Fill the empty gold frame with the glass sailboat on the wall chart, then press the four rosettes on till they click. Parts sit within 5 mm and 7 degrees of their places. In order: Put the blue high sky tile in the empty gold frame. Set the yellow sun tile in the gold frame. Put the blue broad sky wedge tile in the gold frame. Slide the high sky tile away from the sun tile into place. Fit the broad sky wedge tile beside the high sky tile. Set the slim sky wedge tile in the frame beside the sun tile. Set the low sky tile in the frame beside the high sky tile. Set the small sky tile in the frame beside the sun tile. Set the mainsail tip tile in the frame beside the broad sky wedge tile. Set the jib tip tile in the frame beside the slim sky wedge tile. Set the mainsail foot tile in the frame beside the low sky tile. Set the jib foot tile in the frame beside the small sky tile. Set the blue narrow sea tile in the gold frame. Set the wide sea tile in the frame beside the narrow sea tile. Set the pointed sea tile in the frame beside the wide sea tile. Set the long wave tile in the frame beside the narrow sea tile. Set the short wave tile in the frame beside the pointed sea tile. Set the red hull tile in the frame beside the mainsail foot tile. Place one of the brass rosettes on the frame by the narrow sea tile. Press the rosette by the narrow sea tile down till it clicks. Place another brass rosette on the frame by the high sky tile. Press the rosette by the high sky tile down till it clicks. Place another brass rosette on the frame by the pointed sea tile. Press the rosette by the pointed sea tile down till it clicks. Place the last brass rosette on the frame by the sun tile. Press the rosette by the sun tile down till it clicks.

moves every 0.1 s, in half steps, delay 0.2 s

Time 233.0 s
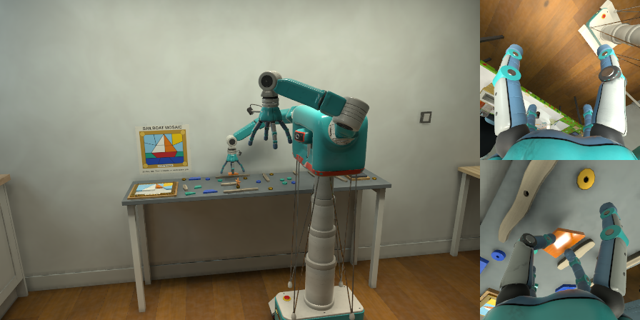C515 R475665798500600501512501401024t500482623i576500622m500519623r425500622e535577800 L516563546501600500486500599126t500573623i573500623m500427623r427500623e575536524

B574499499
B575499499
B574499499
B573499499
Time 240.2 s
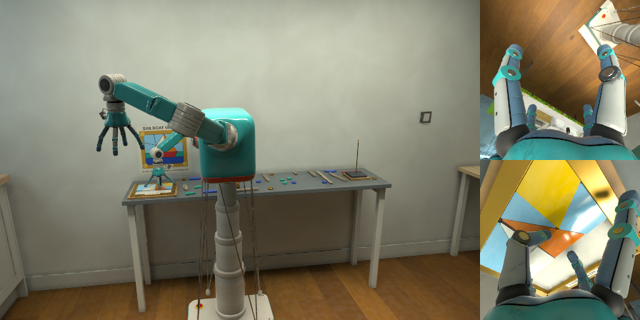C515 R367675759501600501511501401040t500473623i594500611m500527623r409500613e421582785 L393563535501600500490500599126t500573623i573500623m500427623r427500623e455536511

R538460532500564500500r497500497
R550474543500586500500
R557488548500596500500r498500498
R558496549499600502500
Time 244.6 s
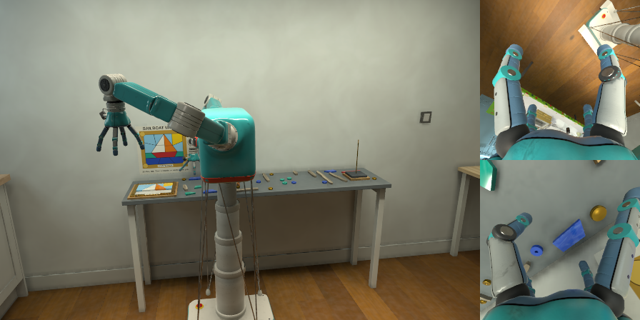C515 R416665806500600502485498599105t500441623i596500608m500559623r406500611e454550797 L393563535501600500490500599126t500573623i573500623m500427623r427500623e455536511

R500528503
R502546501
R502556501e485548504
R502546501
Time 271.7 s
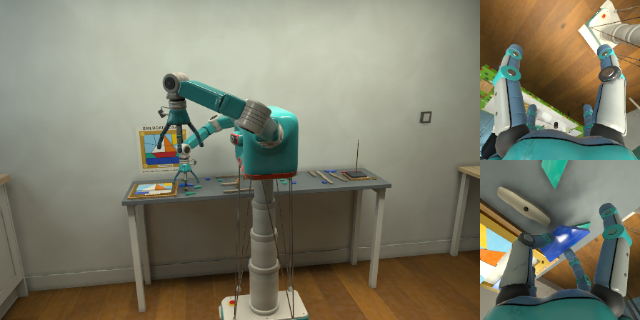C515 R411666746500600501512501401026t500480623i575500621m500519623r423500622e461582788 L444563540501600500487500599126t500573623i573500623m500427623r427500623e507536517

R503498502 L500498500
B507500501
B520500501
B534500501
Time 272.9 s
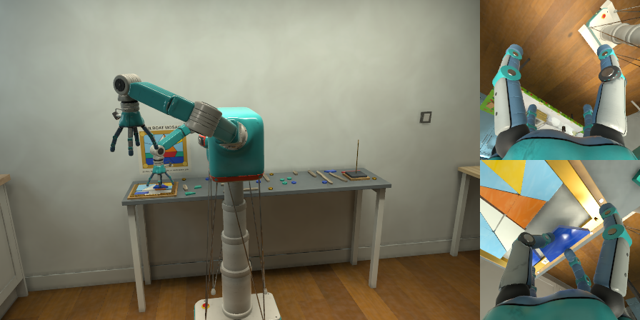C515 R369666741500600501512501401026t500480623i575500621m500519623r423500622e423582783 L403564534501600500487500599126t500573623i573500623m500427623r427500623e469536512

B515500500
hold
hold
hold
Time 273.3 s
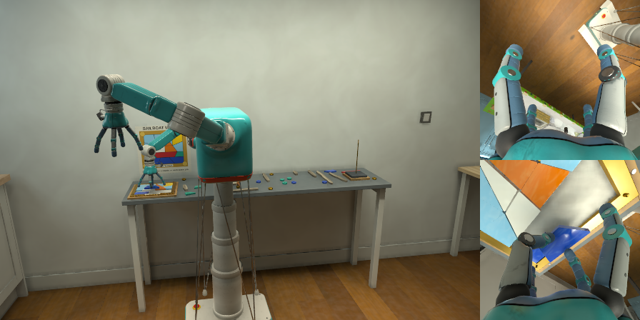C515 R360666739500600501512501401026t500480623i575500621m500519623r423500622e410582781 L393563533501600500487500599126t500573623i573500623m500427623r427500623e456536510

hold
hold
hold
B500500500
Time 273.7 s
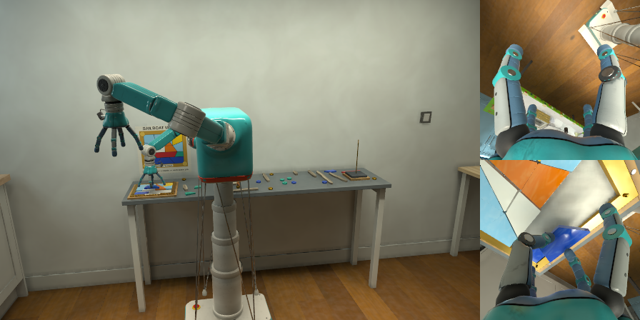C515 R359666739500600501512501401026t500480623i575500621m500519623r423500622e410582781 L393564533501600500487500599126t500573623i573500623m500427623r427500623e456536510

hold
hold
hold
hold
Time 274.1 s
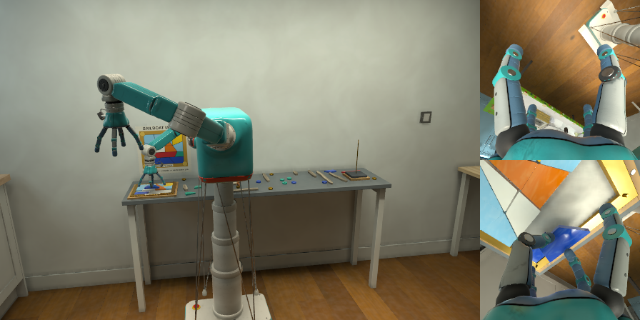C515 R359666739500600501512501401026t500480623i575500621m500519623r423500622e410582781 L393563533501600500487500599126t500573623i573500623m500427623r427500623e456536510

hold
R509508501
R517520504
R517526504
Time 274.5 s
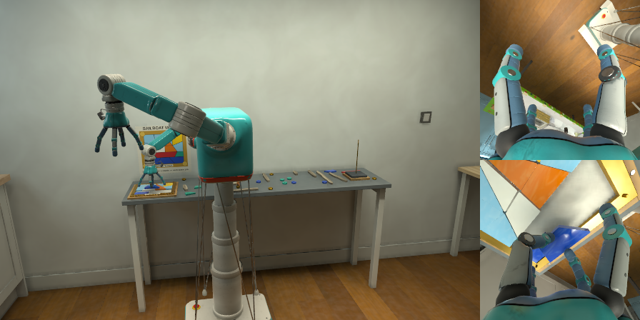C515 R360667739500600501512501401026t500480623i575500621m500519623r423500622e410582781 L393563533501600500487500599126t500573623i573500623m500427623r427500623e456536510

R510522503
R504512501
R502502501
hold
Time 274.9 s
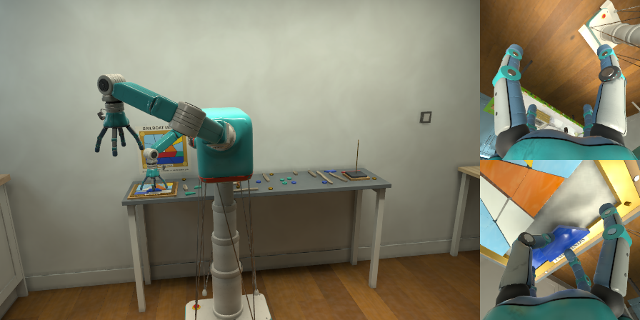C515 R362672740500600501512501401026t500480623i575500621m500519623r423500622e411584781 L393563533501600500487500599126t500573623i573500623m500427623r427500623e456536510

hold
hold
R500498500500498500500
R499500502
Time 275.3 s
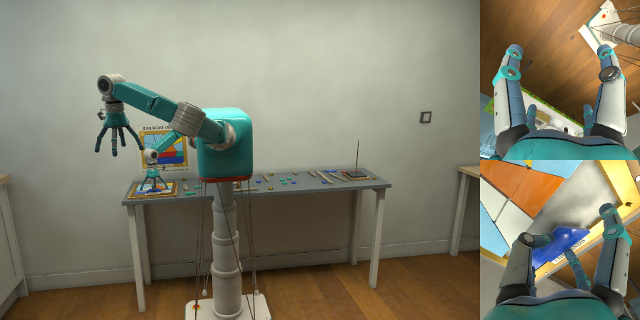C515 R362672740500600501512501401026t500480623i575500621m500519623r423500622e411585781 L393563533501600500487500599126t500573623i573500623m500427623r427500623e456536510

R500504500
R503506500
R503508500
R500508500
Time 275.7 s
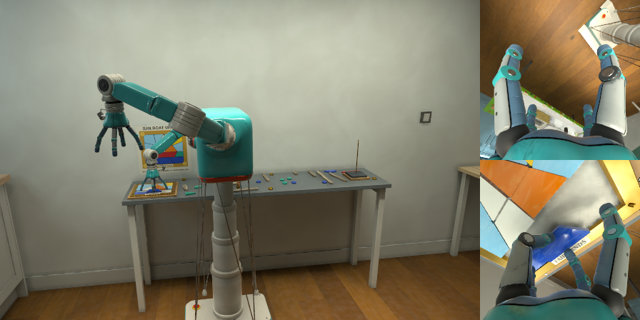C515 R362673740500600501513501401026t500480623i575500621m500519623r423500622e411585781 L393563533501600500487500599126t500573623i573500623m500427623r427500623e456536510

R497504498
R496500495
hold
R500496497
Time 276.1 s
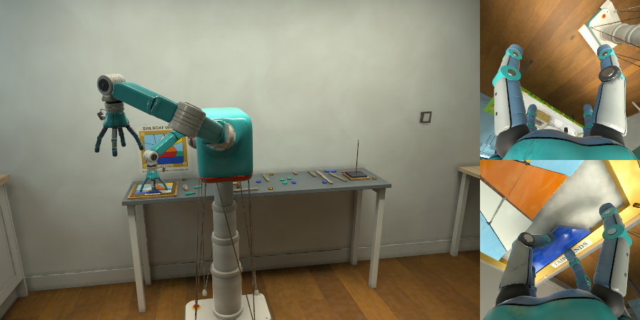C515 R362675740500600501513501401026t500480623i575500621m500519623r423500622e411586780 L393563533501600500487500599126t500573623i573500623m500427623r427500623e456536510

hold
hold
hold
hold
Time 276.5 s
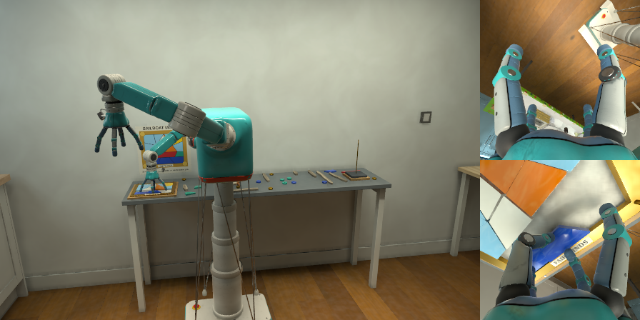C515 R361675739500600501513501401026t500480623i575500621m500519623r423500622e410587780 L393563533501600500487500599126t500573623i573500623m500427623r427500623e456536510

hold
R501498498
hold
hold
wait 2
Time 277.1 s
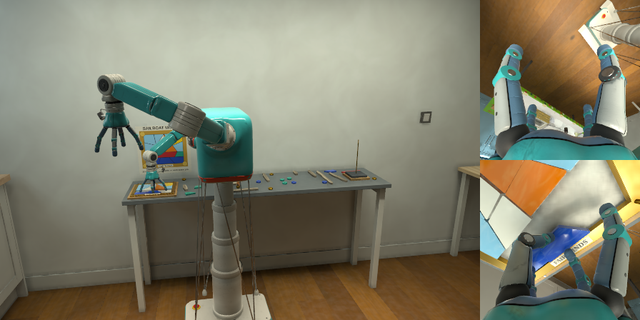C515 R361675739500600501513501401026t500480623i575500621m500519623r423500622e410587780 L393563533501600500487500599126t500573623i573500623m500427623r427500623e456536510

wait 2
Rt500509496i502500500m500487494r499500499
R503500500t500502498i510500495m500496497r491500495
Rt500495500i516500491m500506500r487500492
Rt500492500i515500491m500509500r486500491
R500496500t500492501i511500493m500511501r489500492
Ri507500494m500506501r491500493
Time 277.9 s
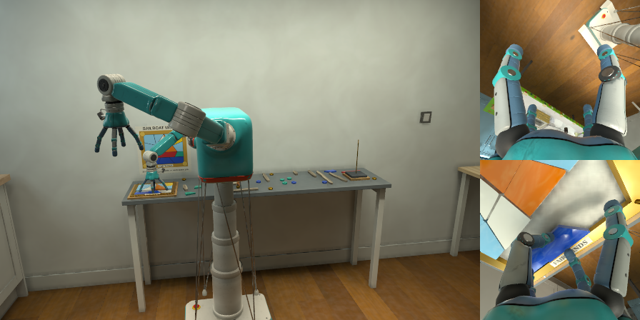C515 R361675739500600501513501401029t500478622i586500616m500520622r414500617e410587780 L393563533501600500487500599126t500573623i573500623m500427623r427500623e456536510

R500486503500504500500t500499500
R505472506500510500500i503500497
R512456521500530500500
R519450536500552500500i503500497
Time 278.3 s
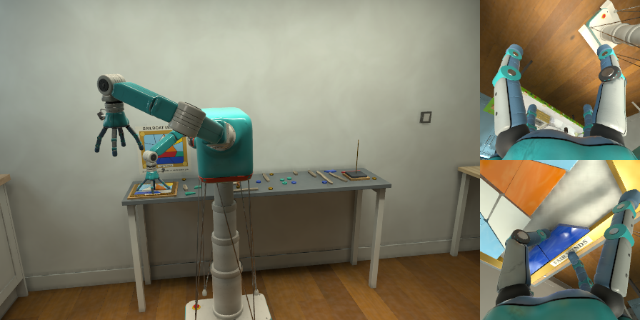C515 R361674739500600501512501401043t500472623i593500611m500528623r405500609e410586780 L393563533501600500487500599126t500573623i573500623m500427623r427500623e456536510

R526466550500574500500i503500497
R531486559499590502500
R533496563499596502500
R532498565502598501500
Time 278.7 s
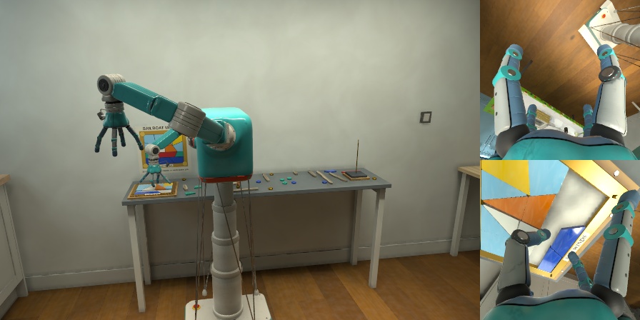C515 R366666748500600501468501405043t500472623i593500611m500528623r404500609e418579787 L393563533501600500487500599126t500573623i573500623m500427623r427500623e456536510

R533498563502598501500
R535498564500598500500e535468520
R534496566499598502500
R531496567499598502500
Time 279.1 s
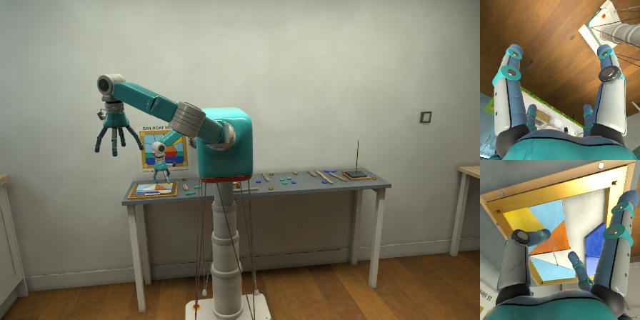C515 R372666760500600501418500443043t500472623i593500611m500528623r404500609e425575792 L393563533501600500487500599126t500573623i573500623m500427623r427500623e456536510

R532498565500598500500
R535498564500598500500
R535498564502598501500
R532496565502598501500
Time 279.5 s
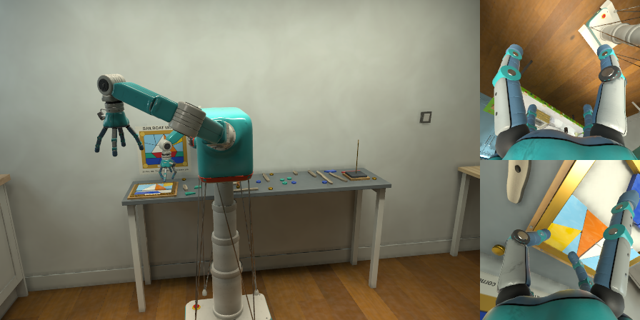C515 R379666774500600501401500512043t500472623i593500611m500528623r404500609e432568795 L393563533501600500487500599126t500573623i573500623m500427623r427500623e456536510

R532496562500594500500
R530498558499586502500
R521498542502562501500
R514498525502540501500
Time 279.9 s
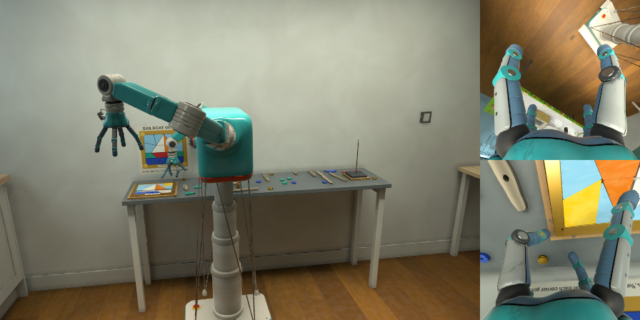C515 R386666789500600501440499580043t500472623i593500611m500528623r404500609e439562797 L393563533501600500487500599126t500573623i573500623m500427623r427500623e456536510

R507498510500520500500
R505498503
R502498501
hold
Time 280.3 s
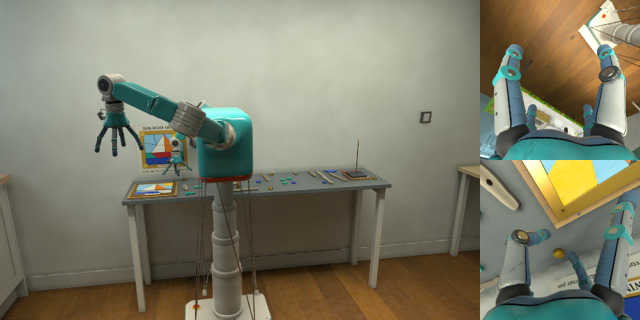C515 R389666794499600501463499593043t500472623i593500611m500528623r404500609e440561797 L393563533501600500487500599126t500573623i573500623m500427623r427500623e456536510

hold
B498500500
B494500500
B489500500
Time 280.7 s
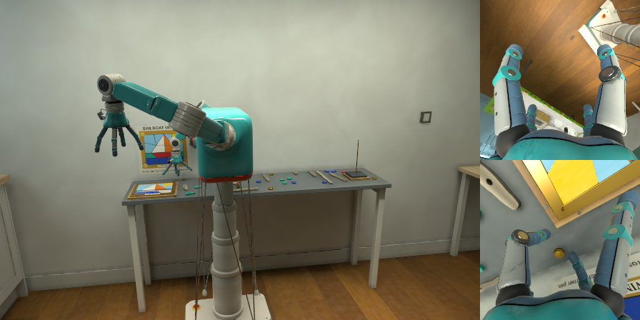C515 R389666794500600501463499593043t500472623i593500611m500528623r404500609e440561797 L393563533501600500487500599126t500573623i573500623m500427623r427500623e456536510

B485500500
B480500500
B476500500
B472500500
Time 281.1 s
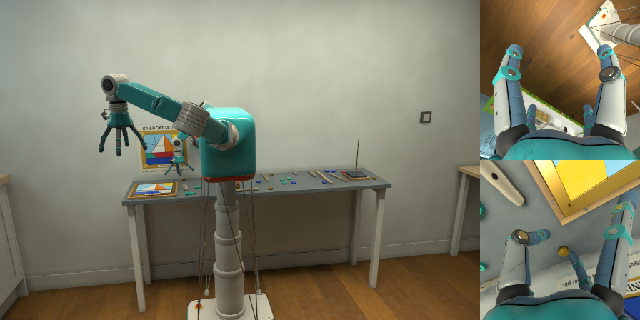C515 R394666795500600501462499593043t500472623i593500611m500528623r404500609e447561798 L398563533501600500487500599126t500573623i573500623m500427623r427500623e463536511

B467500500
B462500500
B459500500
B455500500
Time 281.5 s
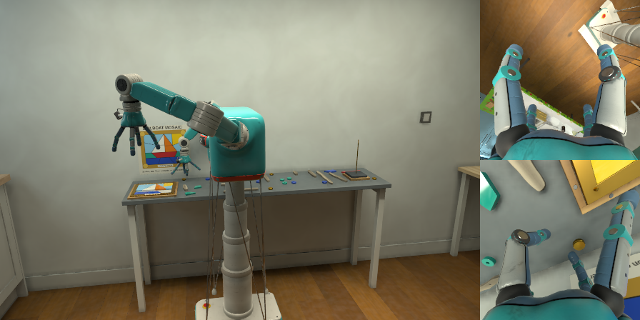C515 R407666796500600501462499593043t500472623i593500611m500528623r404500609e460561800 L411564535501600500487500599126t500573623i573500623m500427623r427500623e476536513

B451500500
B447500500
B445500500
B442500500
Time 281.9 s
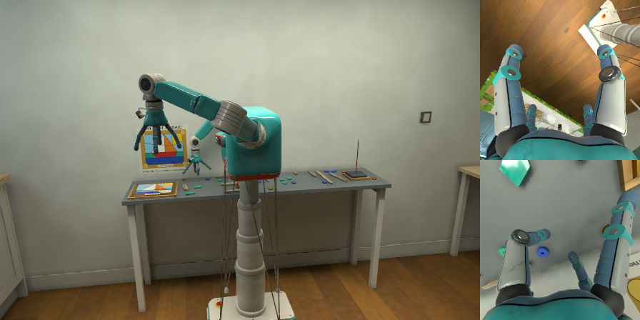C515 R427666799500600501462499593043t500472623i593500611m500528623r404500609e481561803 L431564538501600500487500599126t500573623i573500623m500427623r427500623e497536516

B439500500
B435500500
B433500500
B431500500
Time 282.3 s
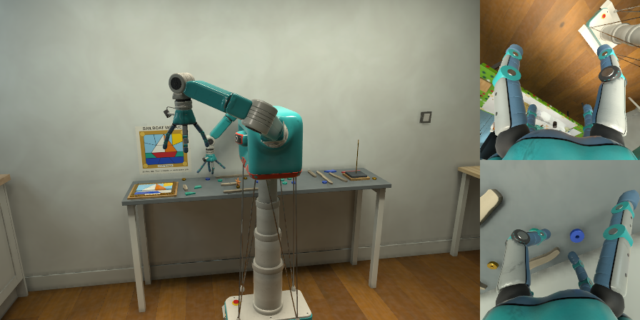C515 R452666802500600501462499593043t500472623i593500611m500528623r404500609e507561806 L456564541501600500487500599126t500573623i573500623m500427623r427500623e523536519

B429500500
B427500500
B426500499
B425500499
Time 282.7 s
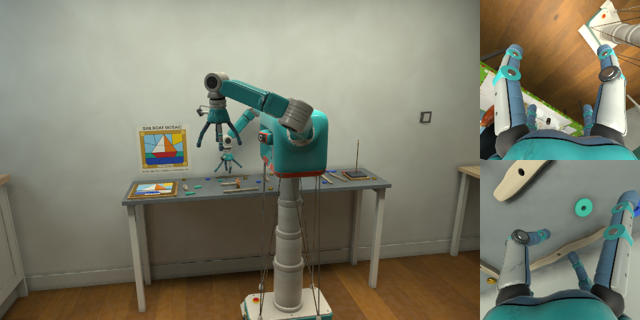C515 R478666806500600501462499593043t500472623i593500611m500528623r404500609e529561809 L482564545501600500487500599126t500573623i573500623m500427623r427500623e545536522

B425500499
B424500499
B424500499
B424500499
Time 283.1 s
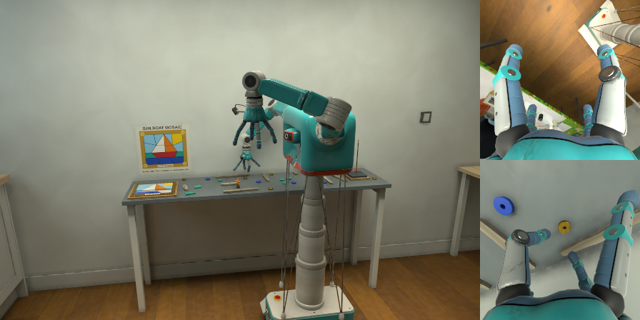C515 R514666811500600501462499593043t500472623i593500611m500528623r404500609e569561815 L518563549501600500487500599126t500573623i573500623m500427623r427500623e585536528

B424500499
B424500499
B425500499
B427501499
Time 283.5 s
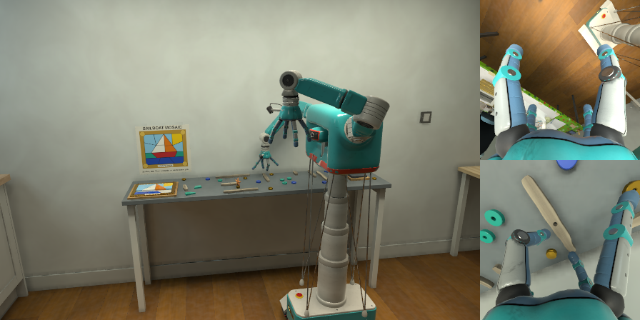C515 R542666815500600501462499593043t500472623i593500611m500528623r404500609e593561818 L547563553501600500487500599126t500573623i573500623m500427623r427500623e610536531

B429501499
B431500501
B432500501
B434500501
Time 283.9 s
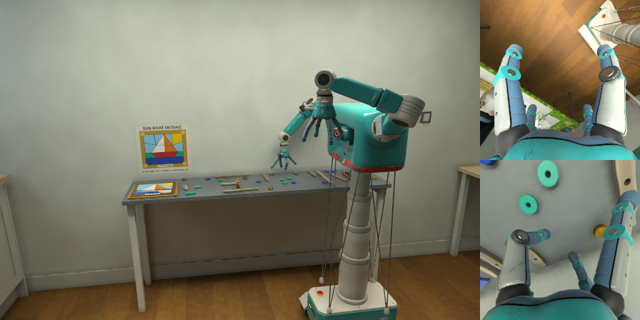C515 R578666820500600501463499593043t500472623i593500611m500528623r404500609e633561823 L581563558501600500487500599126t500573623i573500623m500427623r427500623e648536536

B436500501
B439500501
B443500501
B444500501
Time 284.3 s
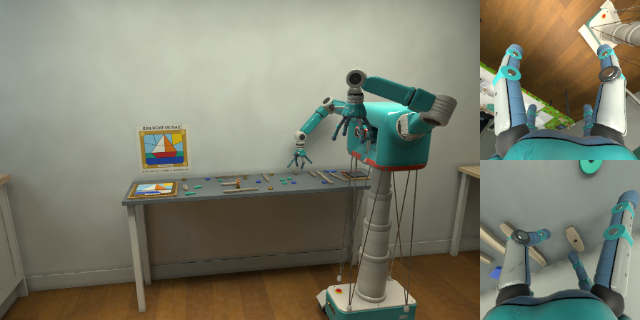C515 R606666823500600501463499593043t500472623i593500611m500528623r404500609e660561827 L610563562501600500487500599126t500573623i573500623m500427623r427500623e675536540

B449500501
B452500501
B456500501
B460500501
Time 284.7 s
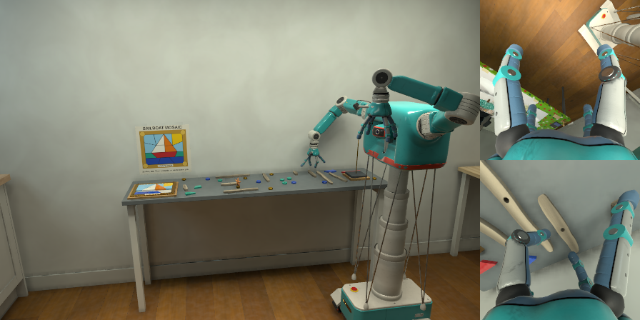C515 R627666826500600501463499593043t500472623i593500611m500528623r404500609e678561829 L630563565501600500487500599126t500573623i573500623m500427623r427500623e692536542

B463500501
B468499501
B472499501
B476500500
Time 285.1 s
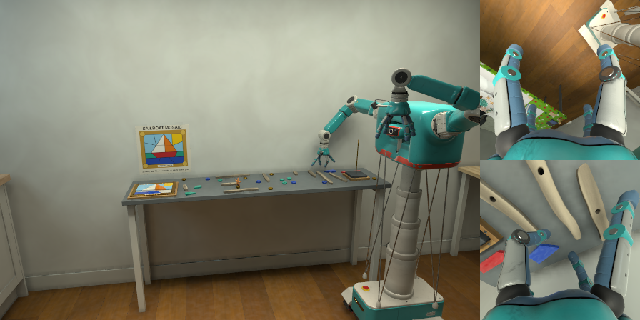C515 R644666828500600501463499593043t500472623i593500611m500528623r404500609e695561831 L647563567501600500487500599126t500573623i573500623m500427623r427500623e710536544

B481500499
B485500499
B490500499
B495500499
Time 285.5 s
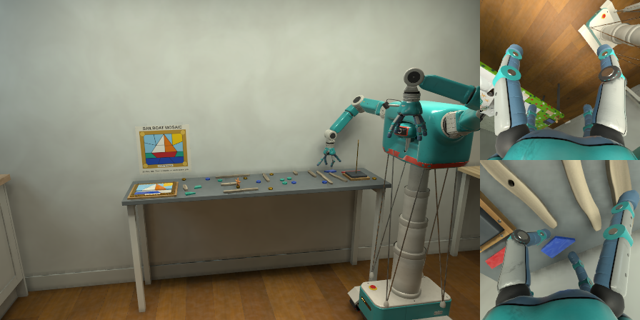C515 R654665829500600501463499593043t500472623i593500611m500528623r404500609e705561833 L658563568501600500487500599126t500573623i573500623m500427623r427500623e721536546

hold
hold
hold
hold
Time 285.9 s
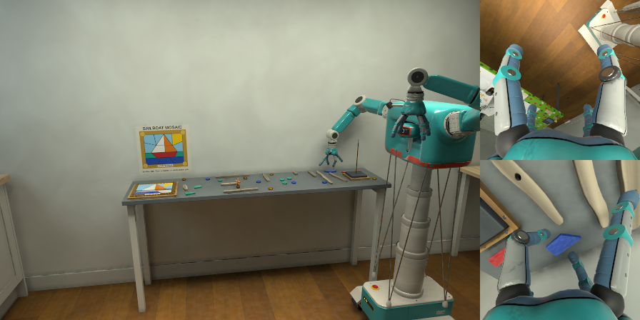C515 R657666830500600501463499593043t500472623i593500611m500528623r404500609e708561833 L661563568501600500487500599126t500573623i573500623m500427623r427500623e724536546

B500500500
hold
hold
R512508531500502500500t500499500m500501500
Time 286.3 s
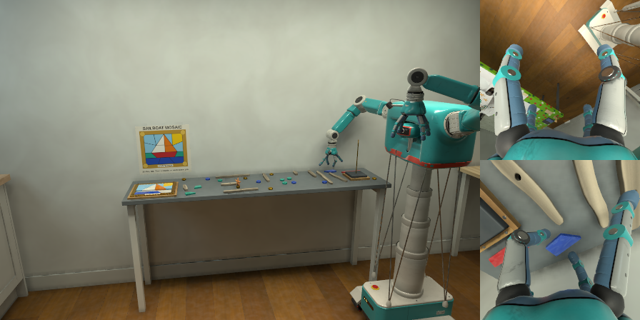C515 R657666830500600501463499593043t500472623i593500611m500528623r404500609e708561833 L661563568501600500487500599126t500573623i573500623m500427623r427500623e724536546

R522522558500504500500
R520542551
R512554528
R505546511
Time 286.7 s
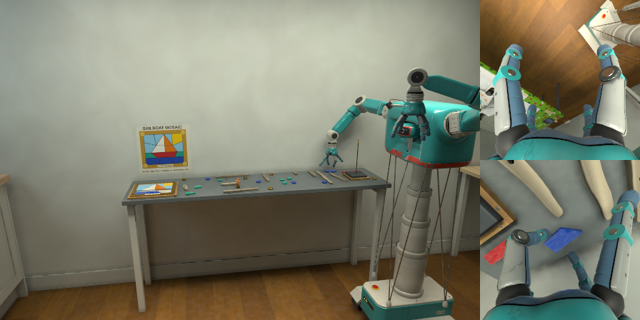C515 R659668836500600501464499593044t500471623i593500611m500529623r404500609e709562833 L661563568501600500487500599126t500573623i573500623m500427623r427500623e724536546

R500530503
R500514500
hold
hold
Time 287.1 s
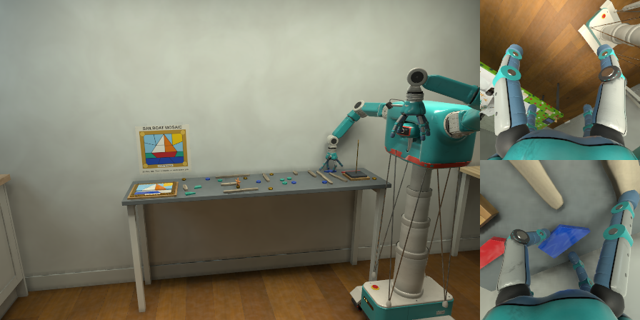C515 R660678839500600501464499593045t500471623i593500611m500529623r404500609e708571833 L661563568501600500487500599126t500573623i573500623m500427623r427500623e724536546

hold
hold
Rt500505500m500495500
hold
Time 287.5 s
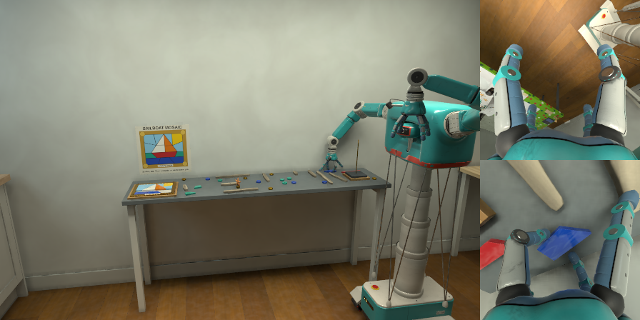C515 R660678839500600501464499593045t500471623i593500611m500529623r404500609e708571833 L661563568501600500487500599126t500573623i573500623m500427623r427500623e724536546

Rm500495500
Rt500505500m500495500
Rt500505500m500495500
Rt500499500m500495500
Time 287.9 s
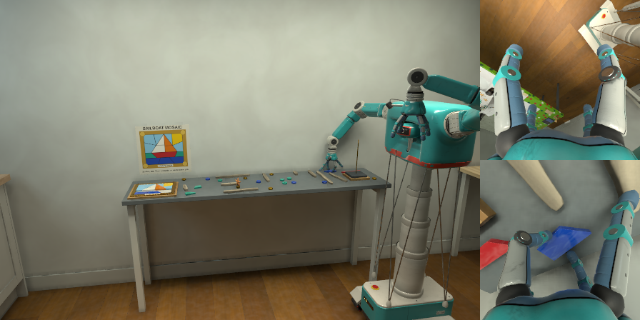C515 R660678839500600501464499593036t500475623i593500611m500525623r404500609e708570833 L661563568501600500487500599126t500573623i573500623m500427623r427500623e724536546

Rt500503499i503500497m500495498r501500500
Rt500506497i501500499m500491496r503500502
Ri499500500m500492496r505500504
Rt500507498m500492497r503500503
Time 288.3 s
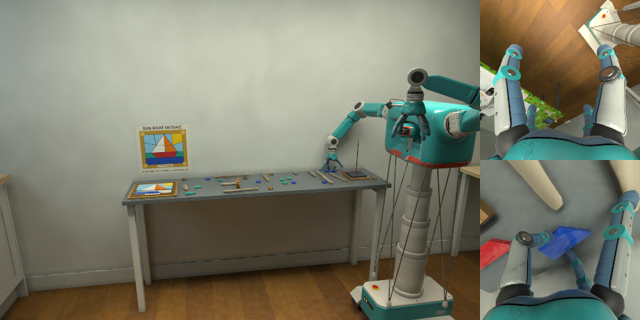C515 R660678840500600501464499593031t500477623i593500612m500521623r405500609e708570833 L661563568501600500487500599126t500573623i573500623m500427623r427500623e724536546

Rt500505498i499500500m500492497r503500503
Rt500506498i499500500m500490496r505500504
Rt500507497m500489495r505500504
Rt500508497i501500500m500488495r505500504
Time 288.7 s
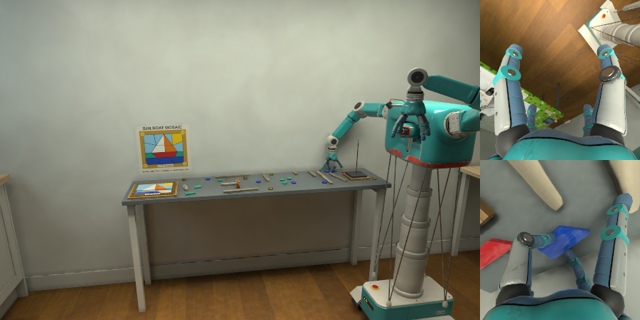C515 R660678839500600501464499593026t500480622i589500615m500519622r408500612e708570833 L661563568501600500487500599126t500573623i573500623m500427623r427500623e724536546

Rt500509496i501500499m500486494r505500504
Rt500510496i501500500m500485493
Ri498500501r501500501
Ri497500502
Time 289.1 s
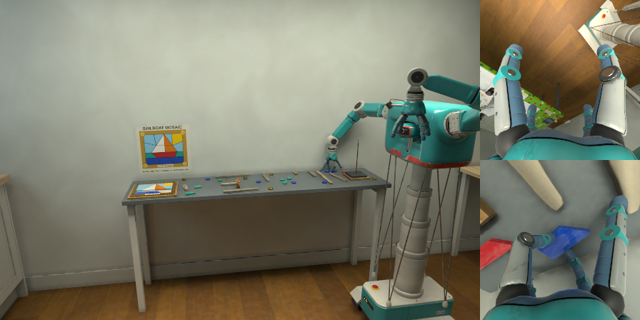C515 R660678839500600501464499593026t500480622i586500617m500520622r413500616e708570833 L661563568501600500487500599126t500573623i573500623m500427623r427500623e724536546

Ri498500501
hold
hold
Rr501500500
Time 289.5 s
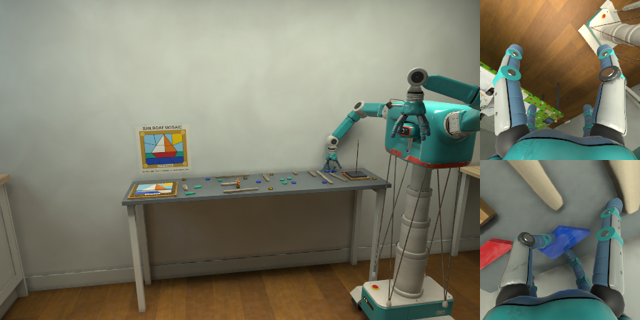C515 R660678839500600501464499593026t500480622i582500619m500520622r415500617e708570833 L661563568501600500487500599126t500573623i573500623m500427623r427500623e724536546

hold
hold
R502496501
R502492501
